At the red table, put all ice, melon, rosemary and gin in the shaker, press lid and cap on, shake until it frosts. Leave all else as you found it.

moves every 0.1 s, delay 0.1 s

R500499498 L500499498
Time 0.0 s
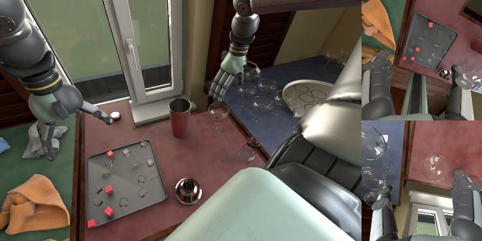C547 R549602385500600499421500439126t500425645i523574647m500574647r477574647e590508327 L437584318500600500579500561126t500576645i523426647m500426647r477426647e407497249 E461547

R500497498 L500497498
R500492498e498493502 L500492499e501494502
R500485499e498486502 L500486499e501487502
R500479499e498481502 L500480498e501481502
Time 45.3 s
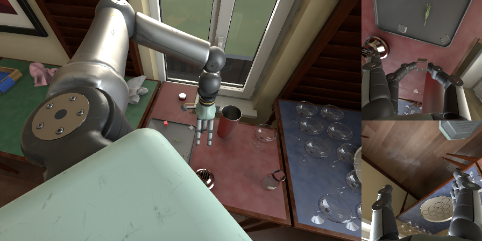C553 R655600180499600500440500580126t500425645i523574647m500574647r477574647e596506139 L530646356500600493507507600018t500519644i523411640m500484646r477412641e462546368 E552553

L542458515504500500500i500503502r500502501e538476498
L545465515504500500500i500507504e544472495
L543480516503500500500e547475492
L537496514503500500500i500504502r500503501
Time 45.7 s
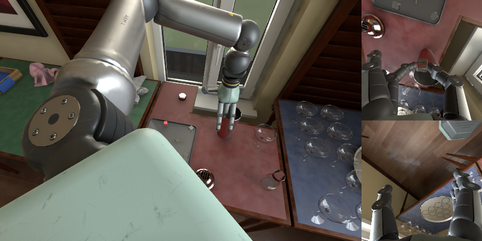C553 R655600180499600500440500580126t500425645i523574647m500574647r477574647e596506139 L549632363500600498507502600018t500519644i523416643m500484646r477414642e479534366 E552553

L524506510i500503501r500503502
L513511505
L504508502i500503501r500504502
Li500503501r500501500
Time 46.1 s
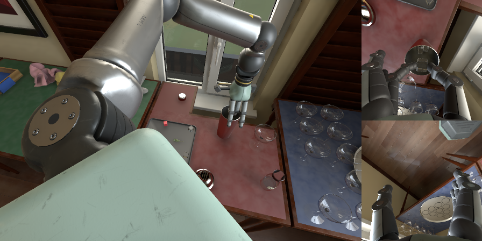C553 R654600180499600500440500580126t500425645i523574647m500574647r477574647e595506139 L556635365500600500507500600018t500519644i523420644m500484646r477417643e487536364 E552553

hold
Li500502501r500501500
Lt500494498m500509497
L499499501t500498499i500499500m500503499r500501501
L499497501t500501500m500499500
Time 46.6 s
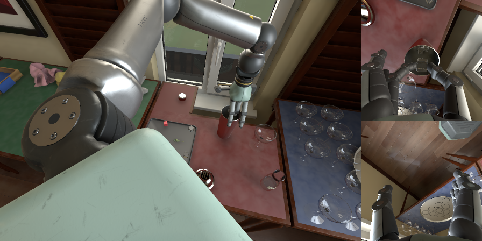C553 R654600180499600500440500580126t500425645i523574647m500574647r477574647e596506139 L557635366500600500507500600018t500519644i523422645m500484646r477419644e487536364 E552553

L498496500r500499500
L498496499t500501500m500499500
L499496499t500501500
L499495500t500503500m500497500
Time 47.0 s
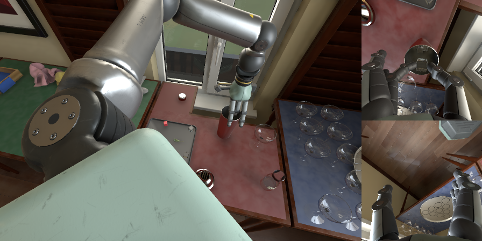C553 R654600180499600500440500580126t500425645i523574647m500574647r477574647e596506139 L557634366500600500507500600021t500521645i523421645m500482647r477418644e487535364 E552553

L499493500t500507500i500492495m500493500r500492495
L496493499t500507500i500486492m500492500r500486491
L486496492500502500500i500482488r500485490
L474501484500504500500i500485490r500488492
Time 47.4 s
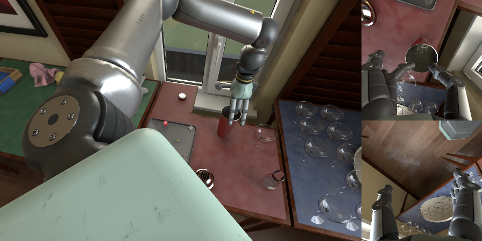C553 R654600180499600500440500580126t500425645i523574647m500574647r477574647e595506139 L556631365500600500507500600033t500526645i523412640m500476647r477410639e484534364 E552553

L463509477500506499500i500489492m500498500r500491493
L456516473500508499500r500494495e466507505
L455523472499508500500i500497497
L457528473499508500500r500498498
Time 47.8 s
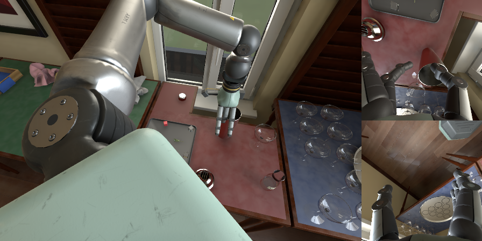C553 R654600180499600500440500580126t500425645i523574647m500574647r477574647e596506139 L540636355501600500517499599037t500528645i523398630m500473647r477399631e470537367 E552553

L459533474500508500500i500499499
L462535476500508500500i500496496
L463538477500508500500i500496496r500498498e482527500
L465538478500507500500r500497497e482526500
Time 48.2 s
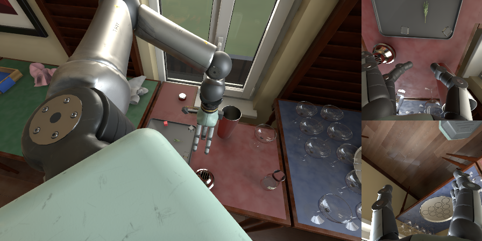C553 R655600180499600500440500580126t500425645i523574647m500574647r477574647e596506139 L523651345501600500528499596038t500528645i523400631m500473647r477400631e460547368 E552553

Re502499503 L468534480499507500500i500496497e482526498
L475527485500506500500e485521498
L481520489500504500500
L488513492500502500500i500499499
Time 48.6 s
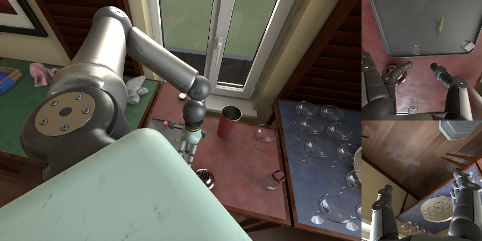C553 R655600180499600500440500580126t500425645i523574647m500574647r477574647e596506139 L511666337500600500538500593038t500528645i523398629m500473647r477400631e454556367 E552553

L493506496500501500500
L498501498
hold
L499500500
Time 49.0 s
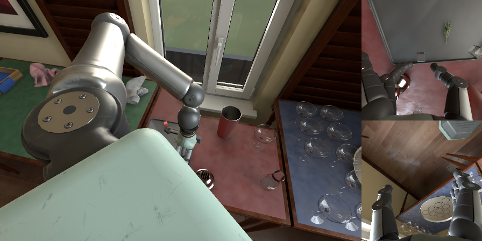C553 R655600180499600500440500580126t500425645i523574647m500574647r477574647e596506139 L508668336500600500539500592038t500528645i523397629m500473647r477400631e453557367 E552553

L499502500t500499500m500502500r500498498
L499513500500497500500t500496500m500505500
L499524499500495500500
L499525499t500496500m500505500
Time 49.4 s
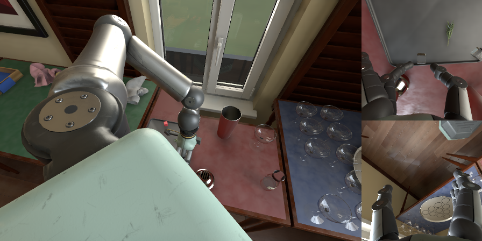C553 R655600180499600500440500580126t500425645i523574647m500574647r477574647e596506139 L508672336500600500536500593034t500527645i523397629m500475647r477400632e454558367 E552553

L499519499t500496500m500505500r500497497
L499510500t500496500m500505500
Lt500496500m500505500
Lt500496500m500505500
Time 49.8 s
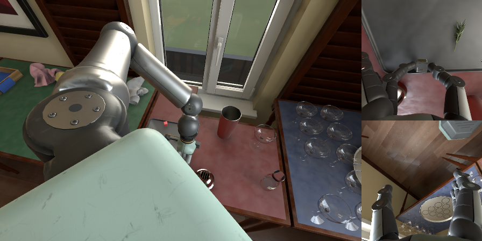C553 R655600180499600500440500580126t500425645i523574647m500574647r477574647e596506139 L508679336500600500535500594024t500522645i523397629m500481647r477401632e456562366 E552553

Lt500496500m500505500
Lt500498499i500501501m500504498r500497497
L500497500t500496498i500504504m500509496r500499499
L502488501t500493497i500506505m500514494r500502502
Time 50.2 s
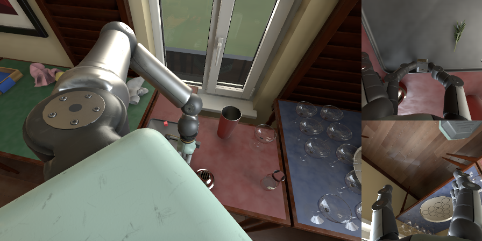C553 R655600180499600500440500580126t500425645i523574647m500574647r477574647e596506139 L508679336500600500535500594020t500521645i523398630m500483646r477402633e456562367 E552553

L506476504t500492497i500506505m500512495r500505504
L514463510i500506505r500506504
L522456514i500506505m500511496r500506504e508478503
L528454518i500506505r500505504e513475504
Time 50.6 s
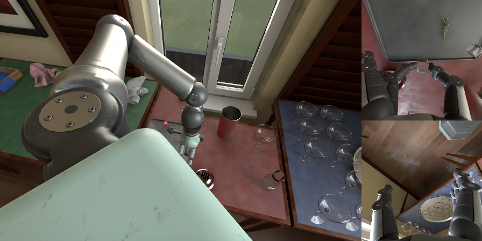C553 R655600180499600500440500580126t500425645i523574647m500574647r477574647e596506139 L513667339501600500535500594019t500521644i523404635m500484646r477407637e455558367 E552553

L530456520i500506504r500507504
L532457521
L534459522
L535462522i500504503r500505502
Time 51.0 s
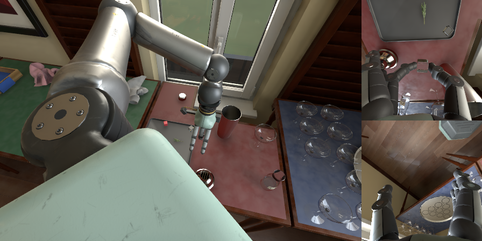C553 R655600180499600500440500580126t500425645i523574647m500574647r477574647e596506139 L529645348500600500535500594019t500521644i523411640m500484646r477415642e463546368 E552553

L537464524i500505503r500505503e530472498
L540470526e536472496
L542477527i500501500r500505502e538482495
L537490524i500501500r500502501e536495495
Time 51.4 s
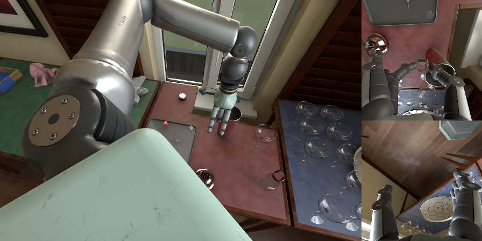C553 R655600180499600500440500580126t500425645i523574647m500574647r477574647e596506139 L546632359500600500535500594019t500521644i523416642m500484646r477420645e477536366 E552553

L530501521500500500500i500502501e532500495
L519508514i500504502r500501500
L510510508
L503507503
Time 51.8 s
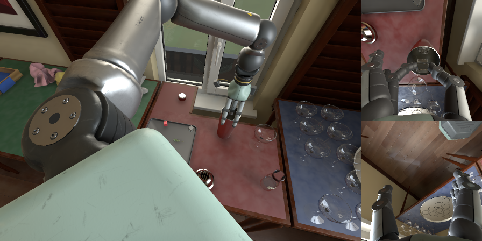C553 R654600180499600500440500580126t500425645i523574647m500574647r477574647e595506139 L556634366500600499535501594019t500521644i523418644m500484646r477423645e486537364 E552553

Li500502501
hold
hold
L499498500t500494498m500508497
L499497500t500498499m500503499
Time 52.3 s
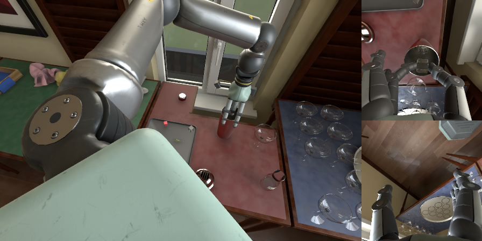C553 R654600180499600500440500580126t500425645i523574647m500574647r477574647e596506139 L557635366500600500535500594019t500521644i523420644m500484646r477423645e487537365 E552553

L499497500t500501500i500499500m500499500
L498496500
L498495500t500501500m500499500
L499495500t500501500
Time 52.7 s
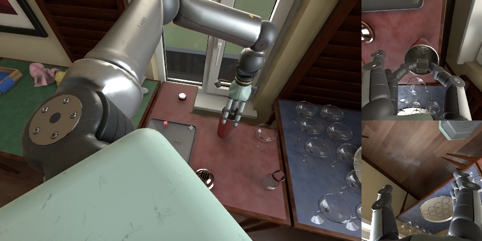C553 R654600180499600500440500580126t500425645i523574647m500574647r477574647e595506139 L557634366500600500535500594022t500522644i523418644m500482646r477423645e486537364 E552553

L499494500t500503500i500501500m500497500
L496493499t500507500i500493496m500492500r500492496
L483495497500504500500i500490494r500486493
L467498495500508500500t500504500i500488492m500494500r500486492
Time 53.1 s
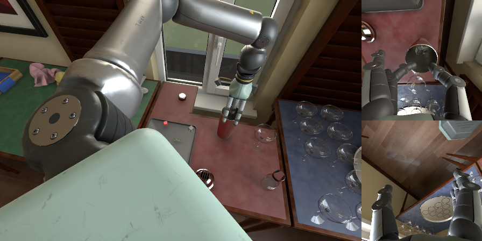C553 R654600180499600500440500580126t500425645i523574647m500574647r477574647e595506139 L555631366500600500535500594030t500525644i523416643m500478646r477420644e483536365 E552553

L450502493500512500500i500490493r500484490
L440505491500515500500i500490493m500498500r500487491
L436510491500516500500i500490492r500490492e442507501
L438513491499516500500e442510497
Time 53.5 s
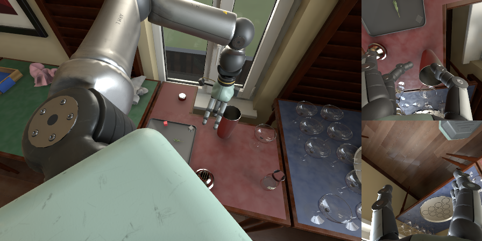C553 R654600180499600500440500580126t500425645i523574647m500574647r477574647e596506139 L534633363500600501553499585037t500528644i523403634m500474646r477401632e461538367 E552553

L438518490499517500500r500497498e441516493
L440521491500517500500i500498498
L441525491500516500500
L443528491500516500500i500499499
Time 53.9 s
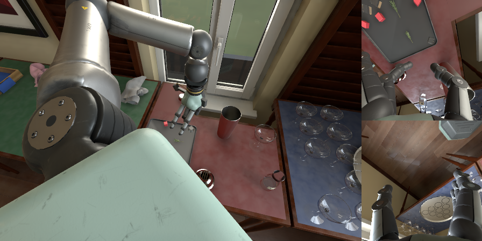C553 R655600180499600500440500580126t500425645i523574647m500574647r477574647e596506139 L508642360501600500572500569037t500528644i523398630m500473646r477399630e435547362 E552553

L444530491500516500500
L446530491500516500500
L445531491500516500500
L447530492500516500500e461507469
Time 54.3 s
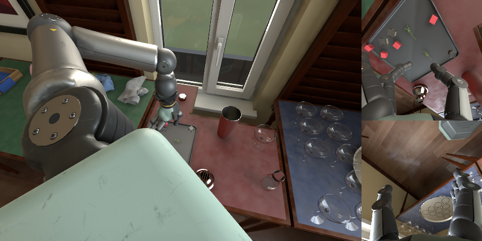C553 R655600180499600500440500580126t500425645i523574647m500574647r477574647e596506139 L484655356501600500587500550037t500528644i523398629m500473646r477397629e414555349 E552553

L452526493501514500500
L461521494501511500500
L474515496500508500500
L482510497500506500500
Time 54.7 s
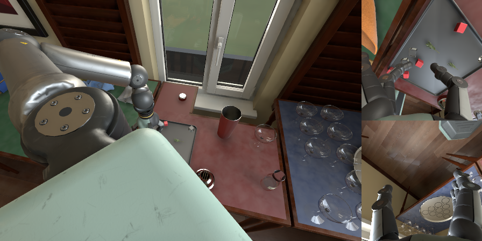C553 R655600180499600500440500580126t500425645i523574647m500574647r477574647e597506140 L465666354501600500595499532037t500528644i523398629m500473646r477397629e403555339 E552553

L490505498
hold
hold
hold
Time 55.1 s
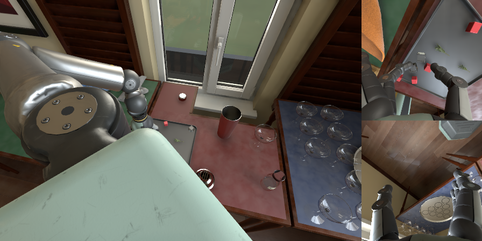C553 R655600180499600500440500580126t500425645i523574647m500574647r477574647e597506140 L462668354500600500596500529037t500528644i523398629m500473646r477397629e401555338 E552553

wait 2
L501499499
hold
L500500500
hold
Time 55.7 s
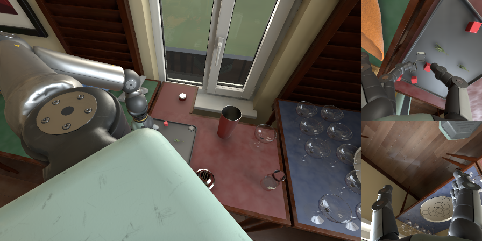C553 R655600180499600500440500580126t500425645i523574647m500574647r477574647e596506140 L462668354500600500596499529037t500528644i523398629m500473646r477397629e401555338 E552553

hold
L497512499500502501500t500499500m500501500
L495524499500503501500t500496500m500504500e514495517
L496526500
L499520500500501500500m500504500
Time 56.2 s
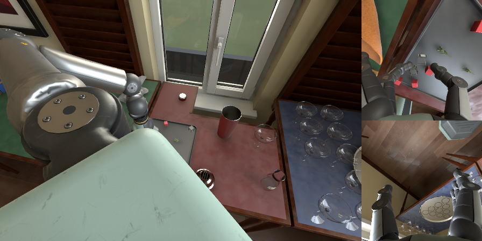C553 R655600180499600500440500580126t500425645i523574647m500574647r477574647e597506140 L461675354499600500597501526034t500527644i523398629m500475646r477397629e407554343 E552553

L500511499t500496500m500504500
Lt500496500m500504500
L499499499m500504500
Lt500496500m500504500
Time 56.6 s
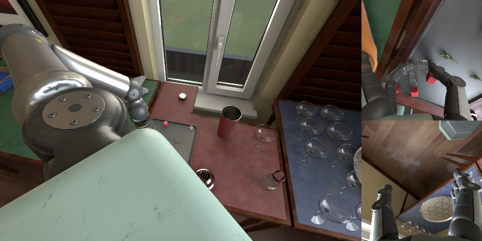C553 R655600180499600500440500580126t500425645i523574647m500574647r477574647e596506139 L461679354499600500597501526026t500522644i523398629m500479646r477397629e408554345 E552553

Lm500504500
L500497500t500496500m500504500
L504486500t500499500m500503499
L510473500t500495499i500503503m500508498r500503503
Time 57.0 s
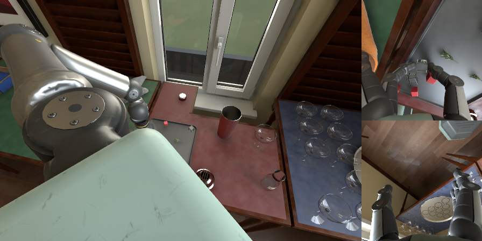C553 R655600180499600500440500580126t500425645i523574647m500574647r477574647e596506139 L461679354499600500597501526021t500520645i523398629m500481647r477397629e408554345 E552553

L522461502t500492497i500506505m500513495r500506505
L532455504t500491497m500514495
L541453506i500506505r500506505
L545454507i500506505r500506505
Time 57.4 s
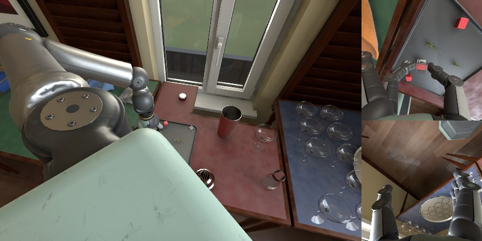C553 R655600180499600500440500580126t500425645i523574647m500574647r477574647e597506140 L472661355500600500597500526019t500519644i523403633m500483646r477402633e410553346 E552553

L548457507i500507505r500507505
L549461506i500507505r500507505
L552464507i500507504r500507504
L555468507i500507504r500507504
